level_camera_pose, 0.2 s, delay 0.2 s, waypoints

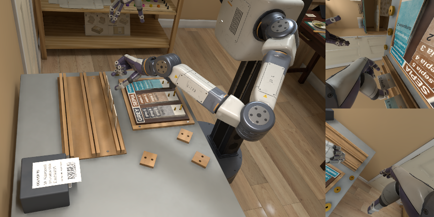R -47 539 1086, 0 100 0, -95 0 -30, 96, tips 15 -12 123, 21 106 124, 4 106 125, -13 107 122, -28 104 102. L -57 662 850, -74 64 -21, 27 0 -96, 42, tips 15 -8 124, 15 -86 126, 6 -43 74, -10 -40 66, -21 -39 60. Camera 731, 11 67 74, 99 -17 0
R488635521500600500405500470096t500500500i500500500m500500500r500500500l500500500 L486665463426564479527500404042t500500500i500500500m500500500r500500500l500500500

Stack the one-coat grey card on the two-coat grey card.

L481669461426564479527500404043t500501500i500499500
